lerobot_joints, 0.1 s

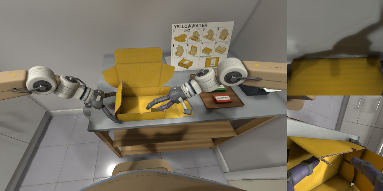R joints 85 46 -100 109 -32 19 50, 356 -70 882, -8 80 -60, -24 57 79, 53, tips 0 -35 146, 0 35 147. L joints 88 40 -107 100 -31 15 -27, 404 87 836, 1 -71 -70, 100 2 0, 126, tips 0 81 142, 0 -77 143. Torso joints 441. Base. Head -5 52. Camera 102 -6 1304, 62 -5 -79, -8 -100 0
{"right_j1.pos": 84.6, "right_j2.pos": 45.7, "right_j3.pos": -99.6, "right_j4.pos": 109.3, "right_j5.pos": -31.9, "right_j6.pos": 18.6, "right_j7.pos": 50.5, "right_grip.pos": 42, "right_thumb_x.pos": 0.0, "right_thumb_y.pos": -35.3, "right_thumb_z.pos": 146.0, "right_index_x.pos": 0.0, "right_index_y.pos": 34.5, "right_index_z.pos": 146.9, "left_j1.pos": 87.7, "left_j2.pos": 39.9, "left_j3.pos": -107.5, "left_j4.pos": 100.1, "left_j5.pos": -30.7, "left_j6.pos": 15.0, "left_j7.pos": -26.5, "left_grip.pos": 100, "left_thumb_x.pos": 0.0, "left_thumb_y.pos": 81.3, "left_thumb_z.pos": 142.0, "left_index_x.pos": 0.0, "left_index_y.pos": -77.0, "left_index_z.pos": 143.1, "t1.pos": 441.3, "forward.pos": 0.0, "left.pos": 0.0, "turn_left.pos": 0.0, "pan.pos": -4.5, "tilt.pos": 51.6}

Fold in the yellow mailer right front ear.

{"right_j1.pos": 84.3, "right_j2.pos": 49.8, "right_j3.pos": -98.9, "right_j4.pos": 109.1, "right_j5.pos": -32.1, "right_j6.pos": 18.6, "right_j7.pos": 52.6, "right_grip.pos": 42, "right_thumb_x.pos": 0.0, "right_thumb_y.pos": -34.9, "right_thumb_z.pos": 146.0, "right_index_x.pos": 0.0, "right_index_y.pos": 34.7, "right_index_z.pos": 146.9, "left_j1.pos": 87.7, "left_j2.pos": 39.8, "left_j3.pos": -107.4, "left_j4.pos": 100.2, "left_j5.pos": -30.8, "left_j6.pos": 15.0, "left_j7.pos": -26.2, "left_grip.pos": 100, "left_thumb_x.pos": 0.0, "left_thumb_y.pos": 50.0, "left_thumb_z.pos": 151.2, "left_index_x.pos": 0.0, "left_index_y.pos": -29.4, "left_index_z.pos": 150.9, "t1.pos": 441.2, "forward.pos": 0.0, "left.pos": 0.1, "turn_left.pos": 0.0, "pan.pos": -4.5, "tilt.pos": 51.6}
